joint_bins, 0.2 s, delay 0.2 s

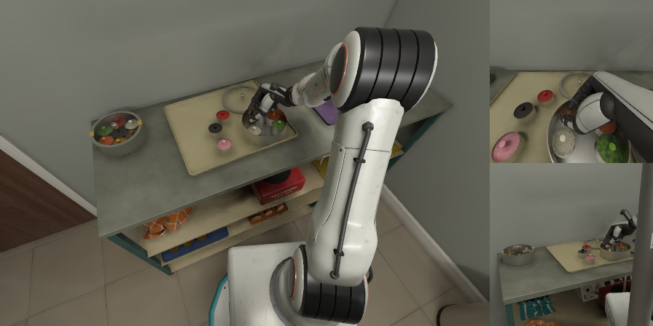R joints 11 30 107 66 45 -78, 688 73 66, -6 57 -82, 100 9 -1, 5, tips 21 47 176, 22 85 178, 9 62 106, -14 57 94, -31 56 84. Torso joints 461. Camera 13 151 716, 56 -4 -82, -8 -100 0

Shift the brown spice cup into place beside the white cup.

128 128 128 128 128 128 0 128 131 127 128 125 126 128 128 126 128 128 126 128 128 127 128
